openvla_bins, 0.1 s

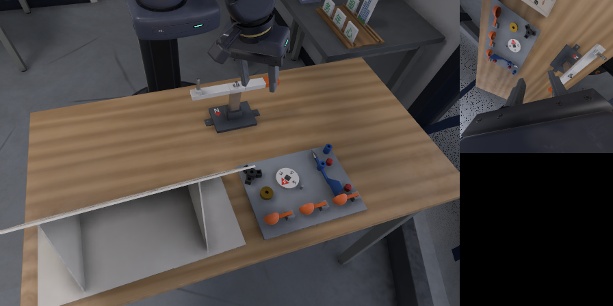R 58 -142 607, 15 51 85, -90 -28 33, 49. Base. Camera 665, 7 -57 -82

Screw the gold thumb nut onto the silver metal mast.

128 128 128 128 128 128 113 146 142 126
